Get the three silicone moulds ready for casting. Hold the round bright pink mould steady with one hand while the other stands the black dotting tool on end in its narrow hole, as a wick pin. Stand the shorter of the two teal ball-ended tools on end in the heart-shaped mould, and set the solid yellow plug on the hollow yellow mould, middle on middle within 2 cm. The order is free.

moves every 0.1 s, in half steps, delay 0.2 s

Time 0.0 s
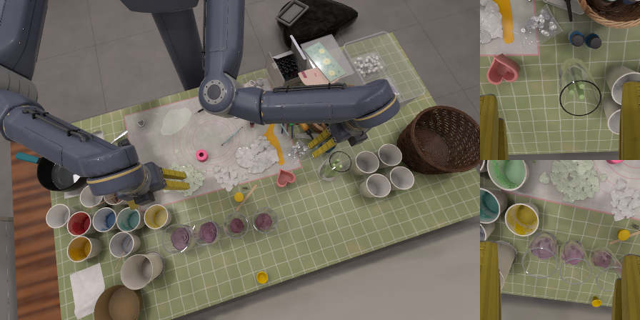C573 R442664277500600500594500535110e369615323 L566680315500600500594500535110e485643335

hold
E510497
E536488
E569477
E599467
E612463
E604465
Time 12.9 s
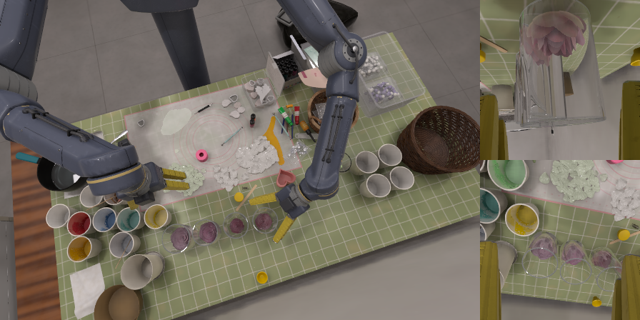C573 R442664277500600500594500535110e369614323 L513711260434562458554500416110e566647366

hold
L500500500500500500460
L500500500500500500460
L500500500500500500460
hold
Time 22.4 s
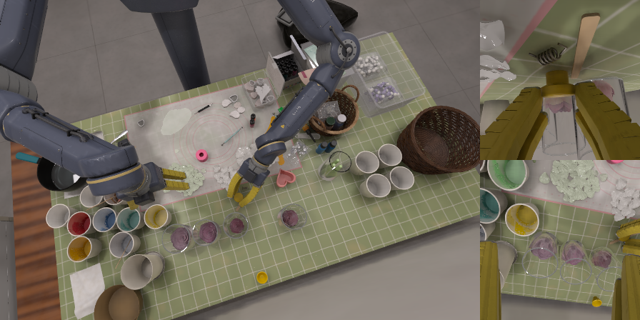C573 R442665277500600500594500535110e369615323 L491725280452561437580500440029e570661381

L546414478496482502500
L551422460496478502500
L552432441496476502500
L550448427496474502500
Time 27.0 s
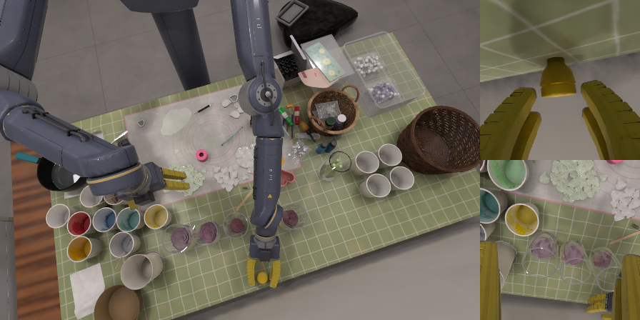C573 R442664277500600500594500535110e369614323 L512723213495552415600499494045e510655341

L498484503
L499472509
L500452517
L507438529500502500540
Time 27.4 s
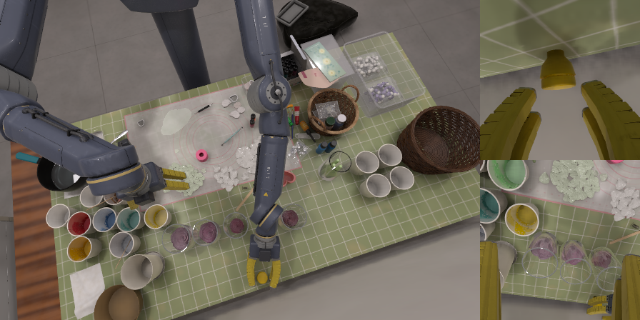C573 R442664277500600500594500535110e369614323 L511721213495552415600499494045e517656343

L507424539500506500540
L510418550500512500540
L513414555503522499540
L521422558504532498540
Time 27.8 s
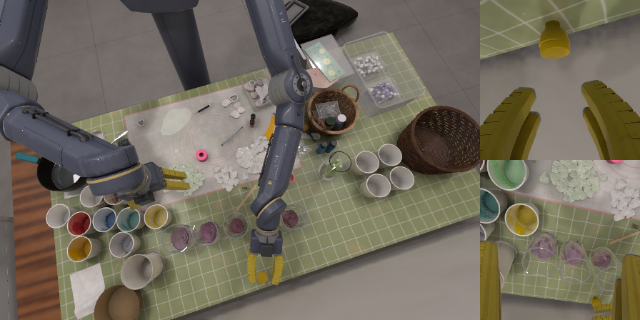C573 R442665277500600500594500535110e369615323 L512709219494552415600499493052e534659351

L532436560506538499533
L541458564506538499500
L550476565504536501500
L555490564506534499500e568464546
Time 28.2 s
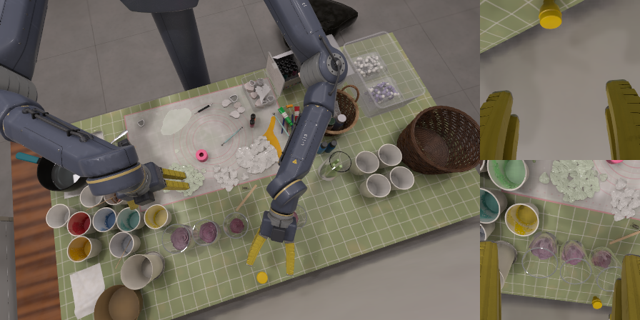C573 R442664277500600500594500535110e369615323 L516693230480554418597497475094e557650359

L563496567506536499500e554490552
L565498571506538499500
L569498573506540499500
L569496573504540501500
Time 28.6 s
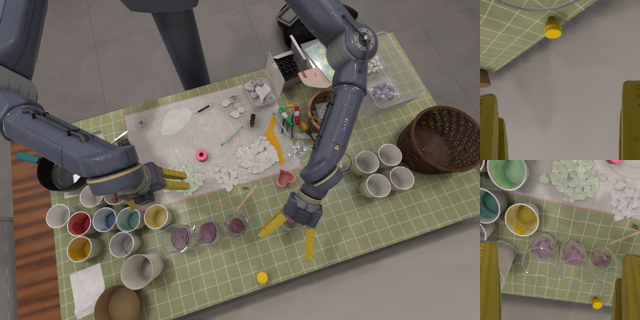C573 R442665277500600500594500535110e369615323 L527689243463557427588497453110e572642369

L566502574504540501500
L565512576504540501500
L556522570506536499500
L548530561504532501500
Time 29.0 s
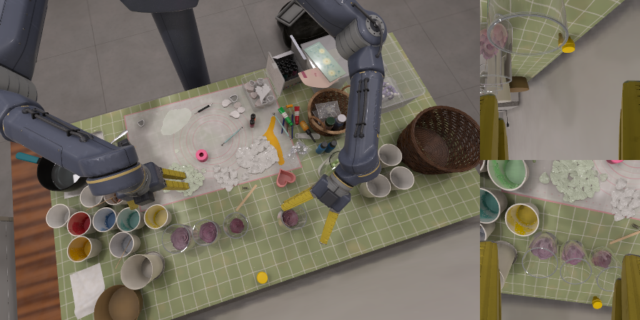C573 R442664277500600500594500535110e369615323 L541689259446559441573498431110e579643379

L530526542503524499500
L516518523502514501500
L504508508
hold
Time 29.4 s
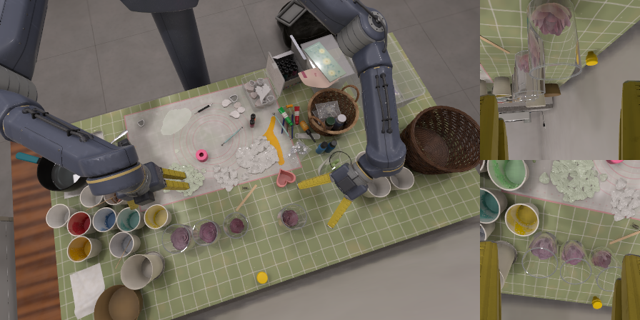C573 R442665277500600500594500535110e369615323 L551694271435561456556500417110e581644382

hold
L490512493
L479526485
L464542478501500498500
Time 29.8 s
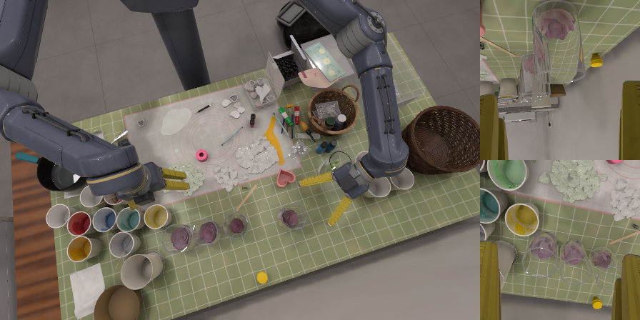C573 R442664277500600500594500535110e369614323 L552695272433561457554500416110e580645382

L459546475
L458546474
L462540474498500499500
L467534477
